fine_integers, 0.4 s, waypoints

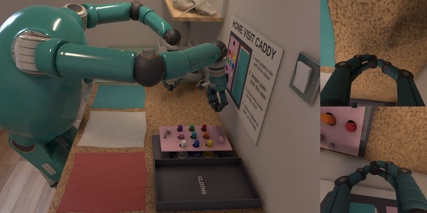R 654 -115 900, 19 6 -98, -33 94 0, 12, tips 0 -15 145, 12 14 146, -12 15 146. L 501 164 851, 1 -9 -100, 99 13 0, 14, tips 0 16 145, 12 -15 146, -12 -16 146. Base. Camera 360 -953 1411, 7 85 -52, 100 -6 3
65414,-11474,90004,-4947,29037,437,1192,0,-1453,14498,1151,1430,14636,-1152,1466,14632,50125,16379,85142,20321,23074,-859,1400,0,1579,14488,1151,-1484,14595,-1152,-1578,14635,0,0,0

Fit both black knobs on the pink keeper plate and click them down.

65050,-20160,90190,-5999,28860,561,0,0,533,13510,1152,-161,13947,-1152,-125,13944,47259,3700,86912,20968,22377,-923,0,0,211,13940,1151,-482,14194,-1151,-386,14157,0,-14,1
